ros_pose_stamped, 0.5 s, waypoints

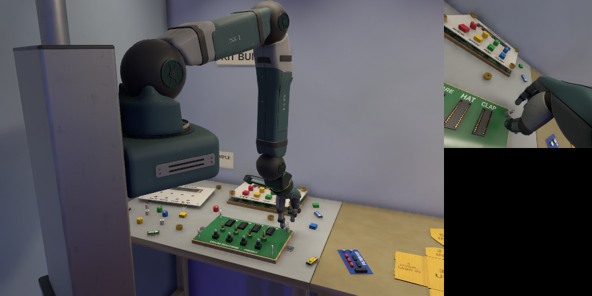R 519 96 51, 0 0 -100, 99 17 0, 21, tips 15 21 124, 15 72 125, 7 43 73. Base. Camera -223 -601 550, 56 79 -26, 81 -58 -1
pose: {position: {x: 0.5186, y: 0.0960, z: 0.0507}, orientation: {x: 0.644, y: 0.765, z: 0.002, w: 0.000}}
gripper: {position: 0.0212}
thumb: {thumb_x: 0.0149, thumb_y: 0.0215, thumb_z: 0.1243}
index: {index_x: 0.0149, index_y: 0.0719, index_z: 0.1250}
middle: {middle_x: 0.0066, middle_y: 0.0435, middle_z: 0.0733}
base: {forward: 0.0000, left: 0.0000, turn_left: 0.000}

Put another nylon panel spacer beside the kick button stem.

pose: {position: {x: 0.4561, y: 0.1620, z: 0.0789}, orientation: {x: 0.572, y: 0.820, z: 0.001, w: 0.000}}
gripper: {position: 0.0215}
thumb: {thumb_x: 0.0149, thumb_y: 0.0208, thumb_z: 0.1242}
index: {index_x: 0.0149, index_y: 0.0720, index_z: 0.1250}
middle: {middle_x: 0.0065, middle_y: 0.0436, middle_z: 0.0736}
